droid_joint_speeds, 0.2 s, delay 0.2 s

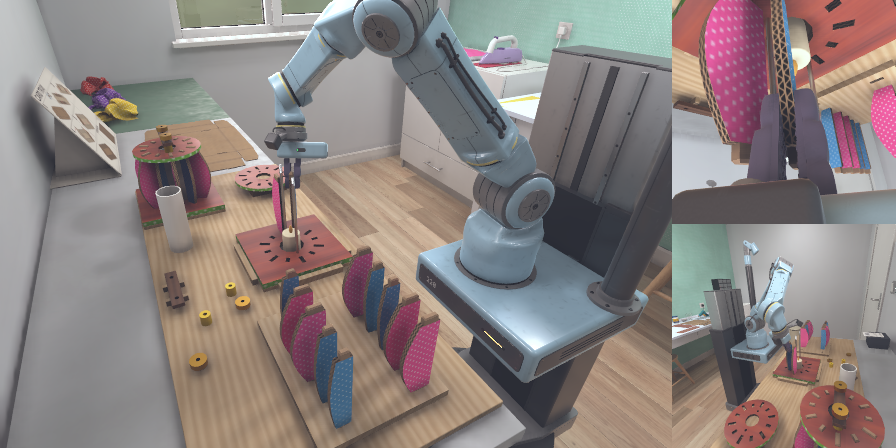R joints 8 37 -56 109 26 88 6, 408 -281 151, 19 34 -92, -87 50 0, 7. Torso joints 446. Base. Camera 677 475 540, -38 -76 -53, -89 45 0

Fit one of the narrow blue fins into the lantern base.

[0.00, 0.01, 0.00, 0.01, 0.01, -0.01, -0.01, 0.94, 0.000, 0.000, 0.000, 0.00]
